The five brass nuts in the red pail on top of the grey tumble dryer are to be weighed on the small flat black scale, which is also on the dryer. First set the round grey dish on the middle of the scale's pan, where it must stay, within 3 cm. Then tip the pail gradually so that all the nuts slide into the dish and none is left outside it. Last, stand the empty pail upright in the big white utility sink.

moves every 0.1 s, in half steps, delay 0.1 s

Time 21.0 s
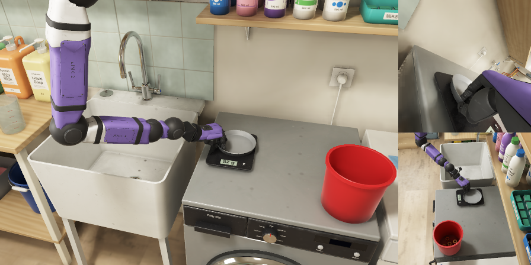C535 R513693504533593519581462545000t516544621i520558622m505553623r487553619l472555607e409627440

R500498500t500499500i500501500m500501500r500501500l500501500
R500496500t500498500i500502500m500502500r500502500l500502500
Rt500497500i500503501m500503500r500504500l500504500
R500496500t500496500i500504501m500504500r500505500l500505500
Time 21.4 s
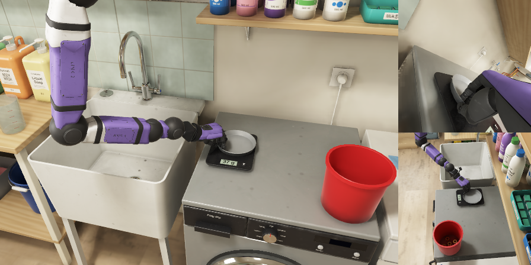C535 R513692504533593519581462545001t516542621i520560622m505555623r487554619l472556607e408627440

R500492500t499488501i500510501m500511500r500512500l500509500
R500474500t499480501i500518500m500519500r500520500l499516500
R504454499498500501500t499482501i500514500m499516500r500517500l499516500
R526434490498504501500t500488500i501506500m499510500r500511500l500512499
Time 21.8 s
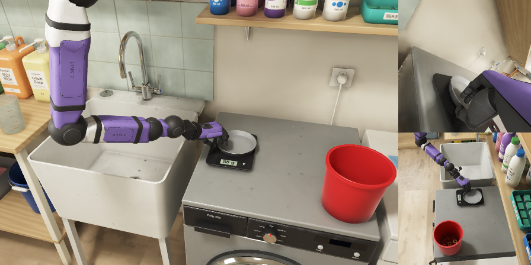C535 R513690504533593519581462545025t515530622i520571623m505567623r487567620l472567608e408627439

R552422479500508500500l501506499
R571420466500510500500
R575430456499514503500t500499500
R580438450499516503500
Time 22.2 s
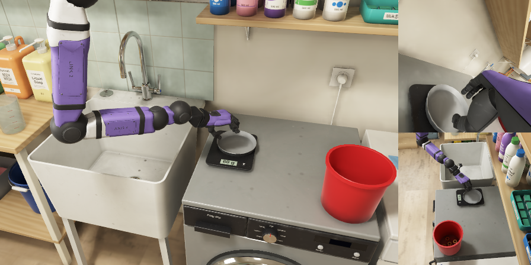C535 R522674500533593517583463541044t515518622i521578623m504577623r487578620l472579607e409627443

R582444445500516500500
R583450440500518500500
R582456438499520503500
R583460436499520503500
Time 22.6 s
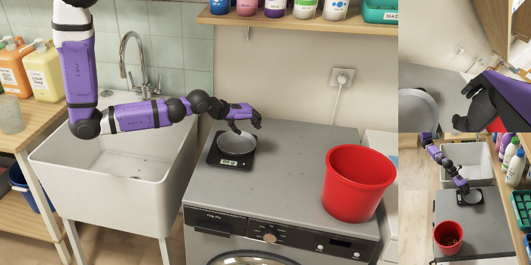C535 R539662489534593513588464531045t515517622i521578623m504577623r487578620l472579607e419630450

R584464433498518501500
R583468430498520501500
R583470430500520500500
R582474428501520502500
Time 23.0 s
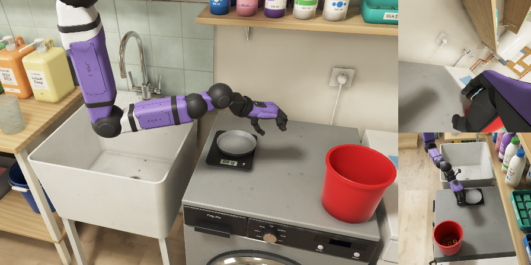C535 R557655475534594507592465519045t515517622i521578623m504577623r487578620l472579607e434631453

R582476426499520503500
R582478426498520501500
R579484425498520501500
R573490425498520501500
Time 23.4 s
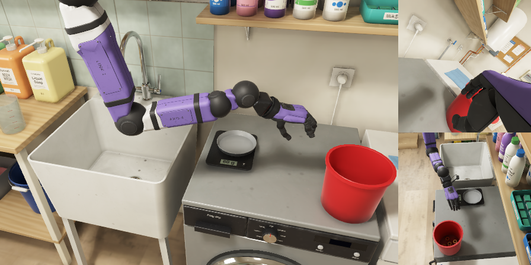C535 R575650460533594502594467505045t515517622i521578623m504577623r487578620l472579607e451628452

R564494430498518501500
R545502443498514501500
R531506457500510500500
R515506476500506500500
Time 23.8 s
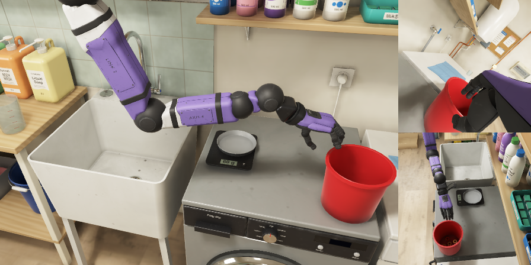C535 R589648446533595498594467494045t515517622i521578623m504577623r487578620l472579607e464624450

hold
hold
hold
R503522503t500504500i500493500m500496500r500496500l500497501
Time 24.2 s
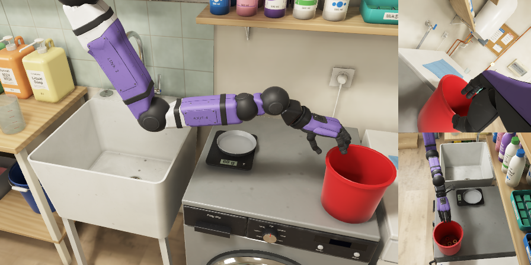C535 R591649442532595497594467491045t515517622i521578623m504577623r487578620l472579607e466624449

R508544505t500505500i500491500m500494500r500495500l500495501
R508560504t500505500i500491500r500495500
R505562502t500505500i500491500m500494500r500495500l500494500
R504564501t500504500i500491499m500494500r500495500
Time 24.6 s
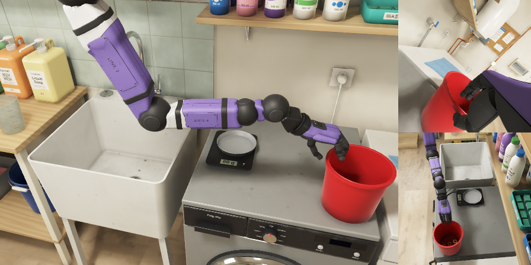C535 R592657443532595497594468491034t515522622i521569623m504572623r487574620l472575608e466624450

R506562500t500504500i500492499m500494500r500495500l500495500
R506550500t500505500i500498500m499494500r500495500l500493500
R502540499t500505500i500502501m499494500r500495500
R500522500t500505500m500494500r500495500l500495500
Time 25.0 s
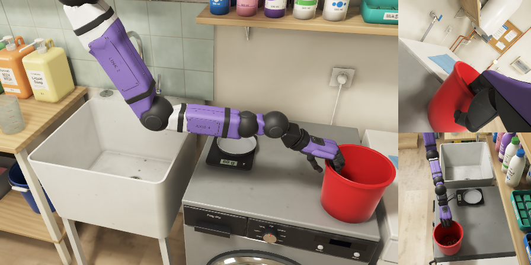C535 R593670443532595497594468491021t515527622i521560622m504565623r487567620l472568608e468623450

Rt500505499i500501500m500494499r500495500l500495500
Rt499506500m500494500r500494500l500501500
Rm500495500r500495500
Rt500499500i500502500m500495500r500494500
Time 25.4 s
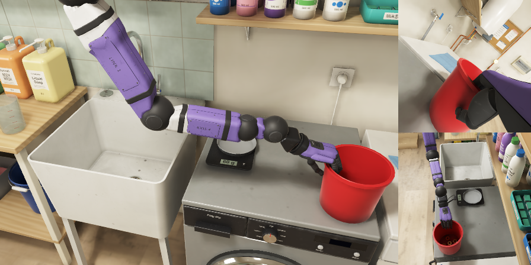C535 R593672443532595497594467491012t515533622i521562623m504557623r487561620l472562608e468623449

Rt501506498i500499500m500499499
Rt502515494i499493499m500498498
Rt502518493i499490498m501497498r500498500
Rt501517493l500499500
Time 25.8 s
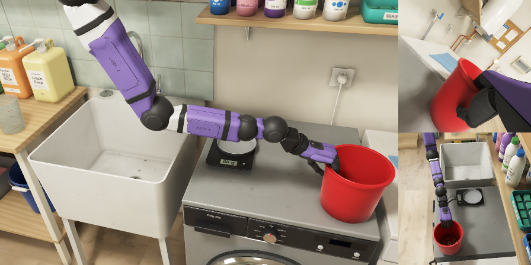C535 R593672443532595497594468491006t516536621i521561622m504553622r487555620l472565608e468623449

Rt502519491i500494498m500496498l501498500
Rt502520490i500495498m500494497l501497500
Rl500498500
Rt501520491i500494499m501492497r500498500l499498500
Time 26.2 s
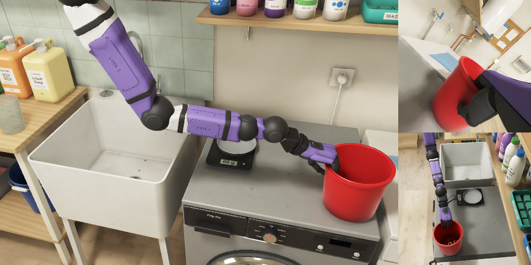C535 R593673443532595497594468491000t516540620i520556621m504552622r487553620l473564608e468623449

Rl499498500
Rl500498500
Rt501522490i500492497m500489495r500498500
hold
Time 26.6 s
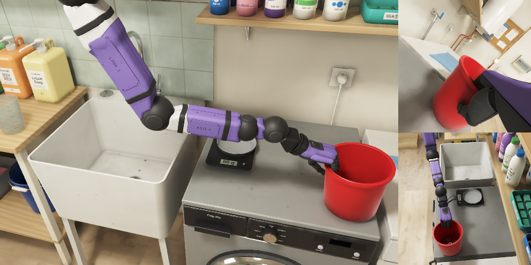C535 R593673443532595497594468491000t516540621i521555621m505552622r487552620l472561608e468623449

R503496501
Rr500499500l500498500
hold
hold
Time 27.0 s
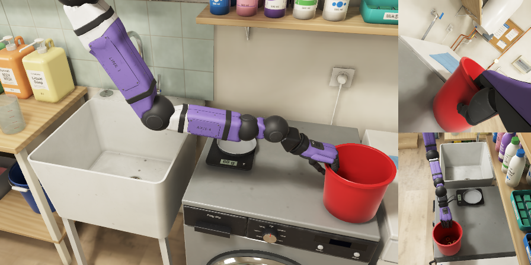C535 R593672443532595497594468491000t516541621i521555621m502551622r487550620l472560608e468623449

R501476502497498497500t500522489m503489494l500498500
R500458506490494495500
R499460515481488494500
R494476524472482493500t500524488i499491497m503488494l500499500
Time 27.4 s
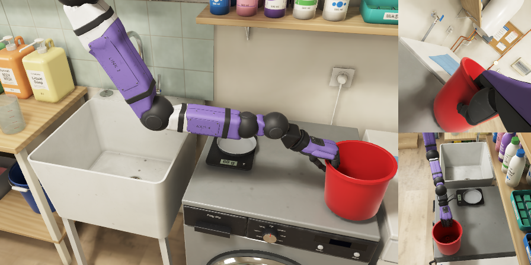C535 R593668443533594495594467494000t517541621i521556621m502550622r487550620l472558608e468623450

R490486525467480491500t500527485i499489496m503487493
R488492526466480489500t501530483i499487496m503486492l500499500
R485496524467480491500t502531482i500486495m504485491l500499500
R485496523465478491500t501531482
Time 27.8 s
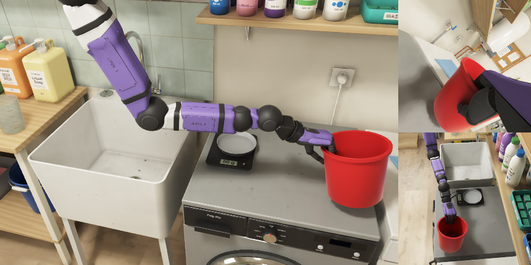C535 R592665448540590480592463514000t516541621i520555621m503550623r487550620l472557608e463625452

R484498521465478491500i500488496m502485491l501498500
R482498521467480491500
R483498523467480491500
R482498521467480491500
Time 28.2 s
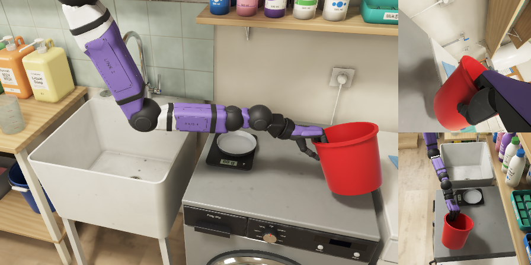C535 R588664452549580466586464537000t516541621i520554621m504551623r487550620l473556607e458627454

R484498521467478491500
R483496519468478488500i500490496m502484490r501495498l499499500
R483498519469480490500
R482496519467480491500
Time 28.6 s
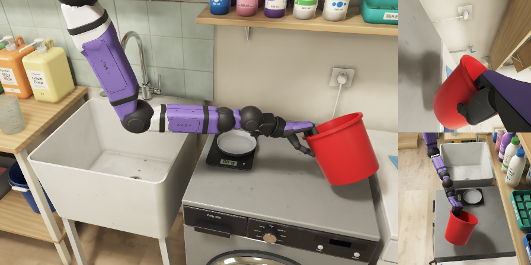C535 R585663456560567456576470558000t516541621i520554621m504551623r487550620l473556607e452628454

R486494520467480491500
R485494518467480491500
R483496519467478491500
R483494519467478491500t500531481m502483489r501497498l500498500
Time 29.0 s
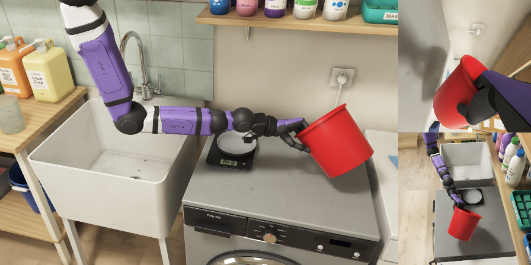C535 R582662460570552451565482574000t516541621i520554621m504551623r487549620l472555607e447629454

R486492520469480490500
R487492522469480490500
R486492520467480491500t499531482i500491497m502482489r501494497
R484490521467480491500
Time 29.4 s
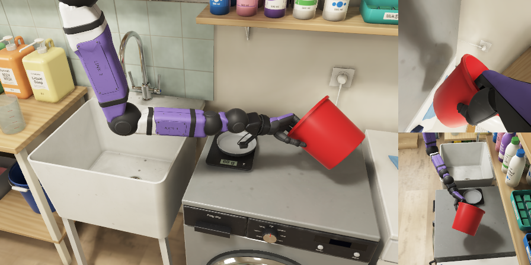C535 R579660464580536452552498586000t516541621i520554621m504551623r488550619l472554607e443630454

R485490523467480491500
R485490524469478490500
R487488522469478490500i500492497m502481488r501495498l500498500
R487488524467480491500
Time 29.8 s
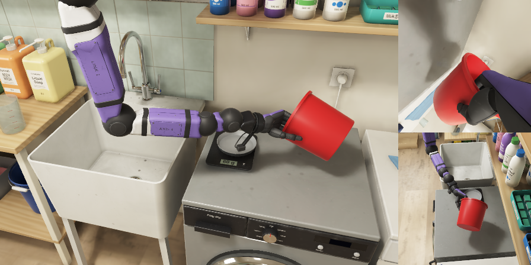C535 R576658469589520459538517591000t516541621i520554621m504551623r488550619l472554607e439630453

R486488526467480491500
R485486529469480490500
R484486527469480490500m502480487r501494497l501499500
R485486529467478491500t498531482i500493498l501497499
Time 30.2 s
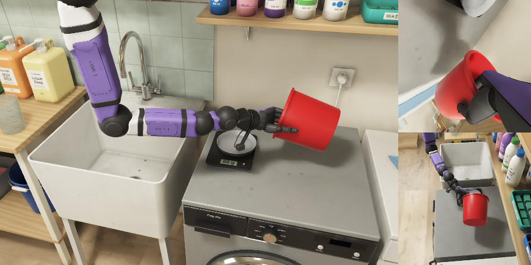C535 R573655475595505470527537589000t516541621i521553621m504551623r488550620l472553607e437630453

R486486531467480491500
R484486533469480490500
R483486534469480492500
R483486534469480492500i499496498m502479486r501496498l500501500
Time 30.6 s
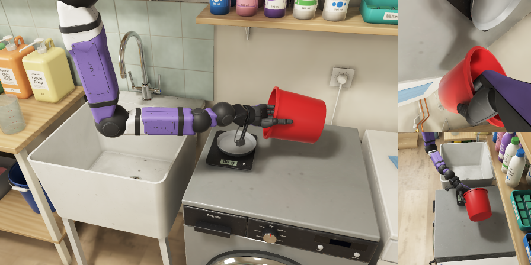C535 R569652482599493485516557581000t516540621i521553620m504551623r487550619l473550606e434631453

R481486537469480490500
R478488540469478490500
R478490538469480492500
R479492535474484492500i500495498m502479485l499504501
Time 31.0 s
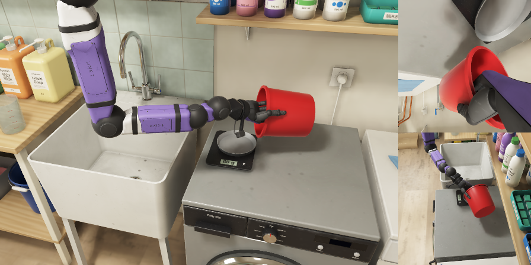C535 R565649490599486502509574567000t516540621i520553621m504551623r488550619l473551606e432631453

R479496531481486494500r500497499l500507502
R483498523486490497500
R491498512492496496500
Ri500493498m502477485l500499500
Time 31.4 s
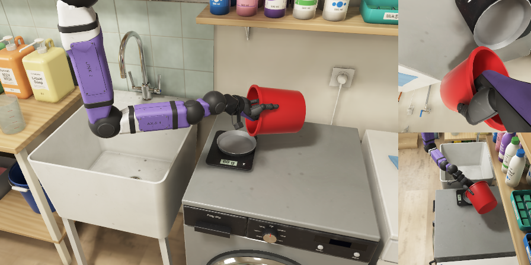C535 R560648497598484515505583555000t516541621i521555621m504552623r487549619l473557607e430631453

hold
hold
hold
hold
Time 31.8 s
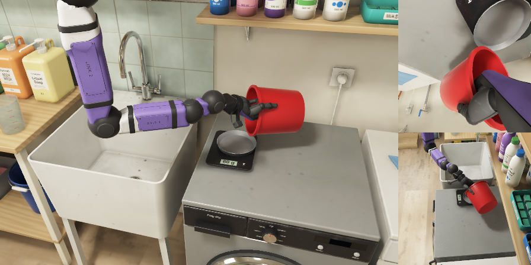C535 R560648497597483515506584554000t516541621i521554621m504552623r487549619l473556607e430631452

R501500502l500499500
hold
hold
Rt498530482l500498500
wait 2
R491504499499500492500l500498500
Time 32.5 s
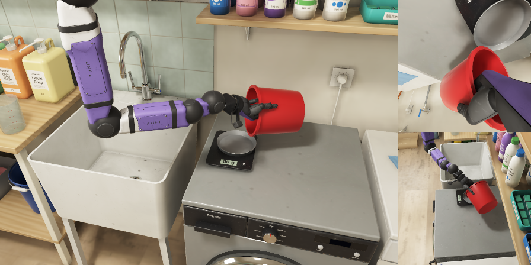C535 R560648497597483515506584554000t516541621i521554621m504552623r487549619l472554607e430631452

R482510498498502484500
R475520496498504477500
R476524494497506475500l501498500
R478522493496506478500
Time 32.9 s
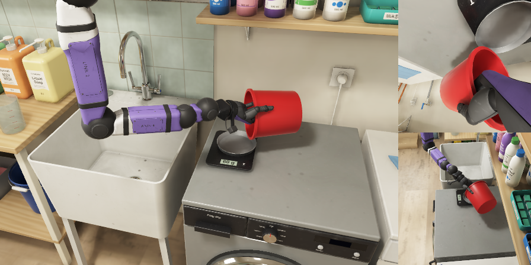C535 R556650497595472514517584552000t516541621i521554621m504552623r487549619l472552607e426630451

R480520492495506481500
R483514495496504484500
R486510497499502485500
R489504498500502489500
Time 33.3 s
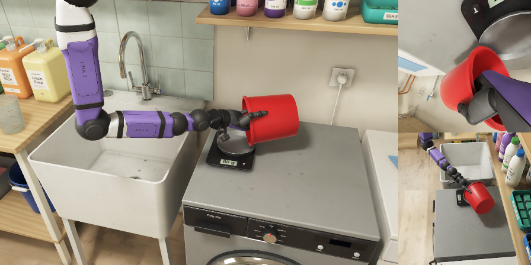C535 R552654495591461512529582549000t516541621i521554621m504552623r487549619l473551606e422630449

R492502501501500491500
R494500500502500493500
R497500499
R497500499501500496500
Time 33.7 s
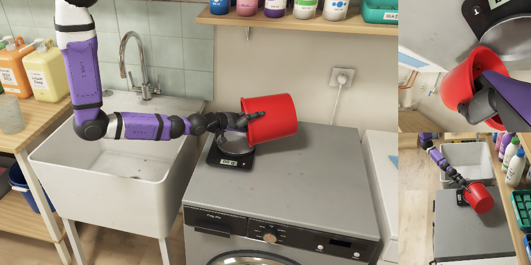C535 R550654495589456511533581549000t516541621i521554621m504552623r487549619l473551606e421630449

R496498501
R496498501501500496500
hold
R497500499501500497500
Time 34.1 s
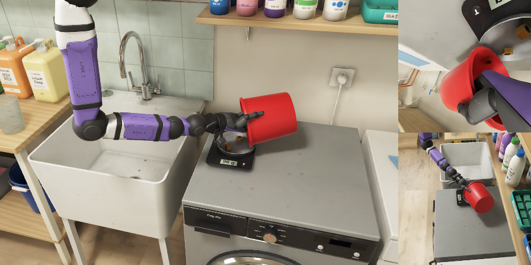C535 R549654495588454511535580549000t516541621i521554621m504552623r487549619l473551606e420630448

R497500499501500497500
R497500499501500497500
R498498501501500497500
R498498501501500496500
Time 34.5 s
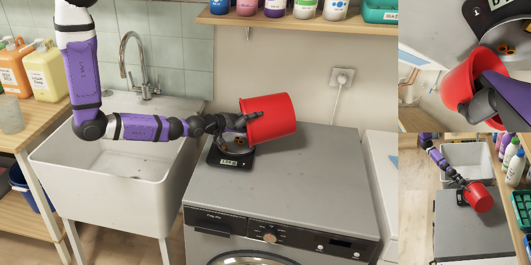C535 R549654495588453511536579549000t516541621i521554621m504551623r487549619l473551606e420630448

R498498501
R498498501501500497500
R496498499501500497500
R496500499501500496500
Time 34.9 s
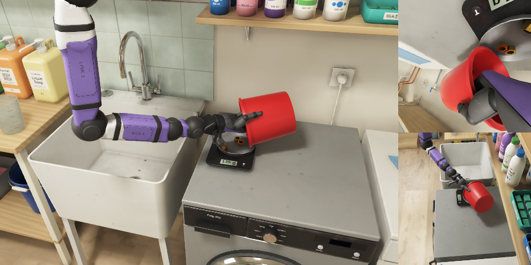C535 R548654495587452511538579549000t516541621i521554621m504551623r487549619l473551606e420630448

hold
R498498501501500497500
R498498501501500497500
R496500499501500496500
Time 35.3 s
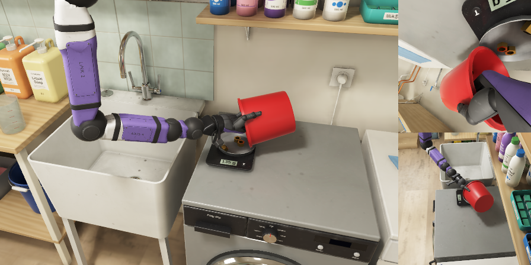C535 R547654495586450511539578549000t516541621i521554621m504551623r487549619l473551606e419630448

hold
R497500499501500497500
R496498501503500497500
hold
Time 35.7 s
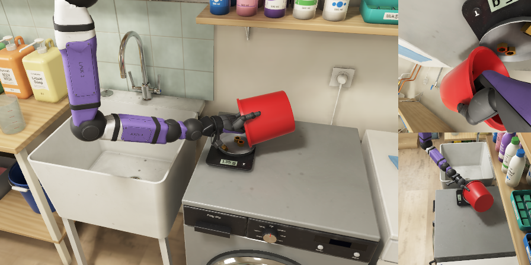C535 R547654494585448511540577549000t516541621i521554621m504551623r487549619l473551606e419630448

R498500501501500496500
R497500499
R496498499
R496498499501500497500
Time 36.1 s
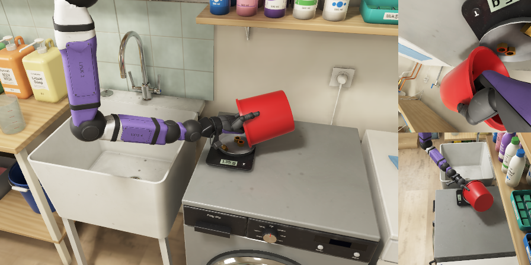C535 R546654495584447511542576549000t516541621i521554621m504551623r487549619l473551606e419630448

R498498501501500496500
R498500501
R498500501501500497500
R496500499501500497500
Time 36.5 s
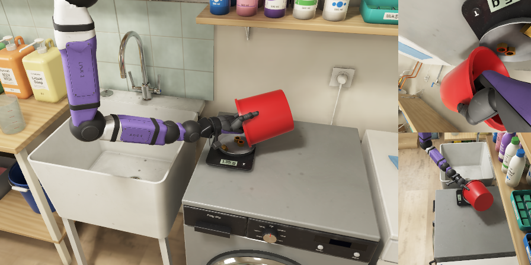C535 R545654495583445511543576549000t516541621i521554621m504551623r487549619l473551606e419630447

R496500499501500496500
hold
R498500501501500497500
R498498501501500497500
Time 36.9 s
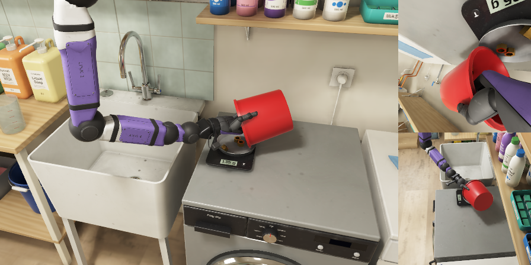C535 R544654494582444511544575549000t516541621i521554621m504551623r487549619l473551606e418630447

R496498499501500496500
hold
R497500499503500497500
R498500501503500497500
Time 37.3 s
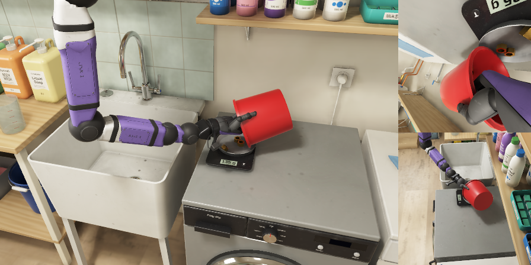C535 R544654494581443511546574549000t516541621i521554621m504551623r487549619l473551606e418630447

R496500501501500496500
R496498501
hold
R497500499501500497500
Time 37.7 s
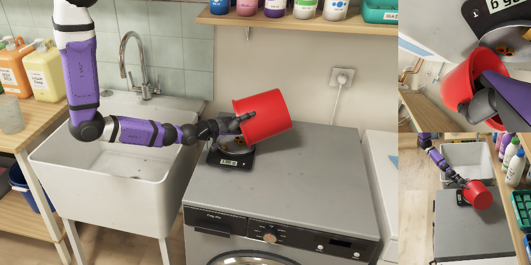C535 R543654494580441511547573549000t516541621i521554621m504551623r487549619l473551606e418630447

R497500499501500496500
R496500499
R498498501501500497500
R498498501
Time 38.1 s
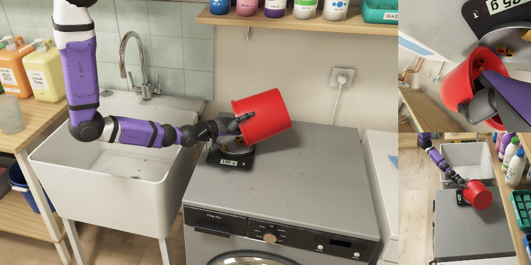C535 R542654494579440511548572549000t516541621i521554621m504551623r487549619l473551606e418630447

hold
Rt497530482m502478485r501499500
hold
hold
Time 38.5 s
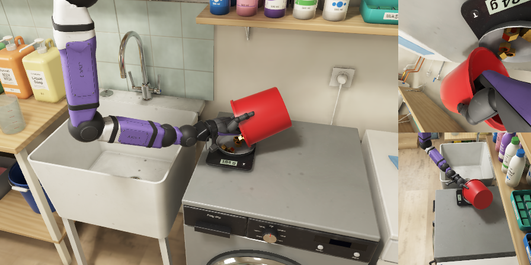C535 R542654494579439511549572549000t516541621i521554621m504551623r488549619l473551606e418629447

hold
R500470500
R496442501501500502500
R474440511505500513500
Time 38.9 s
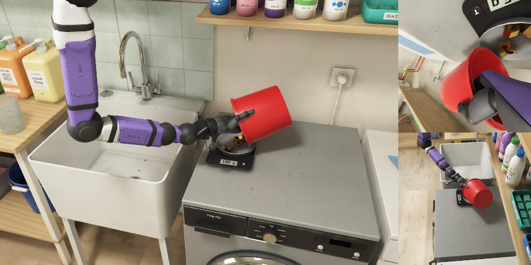C535 R542650494579440511548572549000t516541621i521554621m504551623r488549619l473551606e417629446

R450454520510502528500
R434468524513504536500
R436476523513504536500
R437484525513504536500
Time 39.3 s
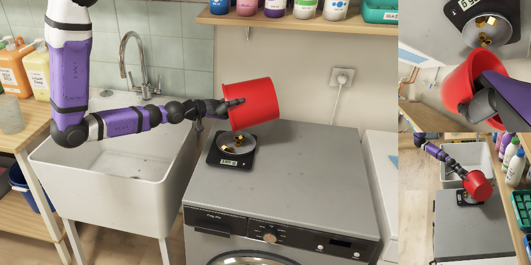C535 R531642498590457506533578553000t516541621i521554621m504551623r488549619l473551606e410627437

R437490525513504536500
R437494525513504536500
R437498525513504536500
R437500525513504536500
